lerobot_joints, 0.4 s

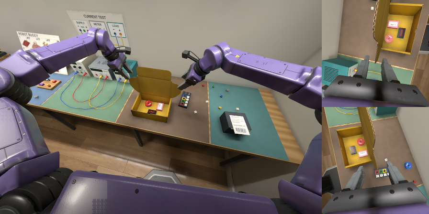R joints 116 38 72 96 94 64 -43, 576 -56 1084, 30 43 -85, 95 -24 21, 64. L joints 122 45 57 77 102 83 -100, 622 257 1072, 19 -30 -94, -97 11 -23, 36. Torso joints 755. Base. Camera 123 8 1462, 59 7 -81, 12 -99 0
{"right_j1.pos": 116.2, "right_j2.pos": 37.6, "right_j3.pos": 71.7, "right_j4.pos": 95.7, "right_j5.pos": 93.6, "right_j6.pos": 64.0, "right_j7.pos": -42.5, "right_grip.pos": 69, "left_j1.pos": 121.7, "left_j2.pos": 45.1, "left_j3.pos": 57.4, "left_j4.pos": 76.6, "left_j5.pos": 101.6, "left_j6.pos": 82.8, "left_j7.pos": -99.9, "left_grip.pos": 39, "t1.pos": 755.3, "forward.pos": 0.0, "left.pos": 0.0, "turn_left.pos": 0.0}

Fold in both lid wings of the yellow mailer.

{"right_j1.pos": 113.5, "right_j2.pos": 35.7, "right_j3.pos": 72.1, "right_j4.pos": 90.6, "right_j5.pos": 96.3, "right_j6.pos": 65.8, "right_j7.pos": -54.6, "right_grip.pos": 69, "left_j1.pos": 121.7, "left_j2.pos": 45.1, "left_j3.pos": 57.4, "left_j4.pos": 76.6, "left_j5.pos": 101.6, "left_j6.pos": 82.8, "left_j7.pos": -99.9, "left_grip.pos": 39, "t1.pos": 755.3, "forward.pos": 0.0, "left.pos": 0.0, "turn_left.pos": 0.0}
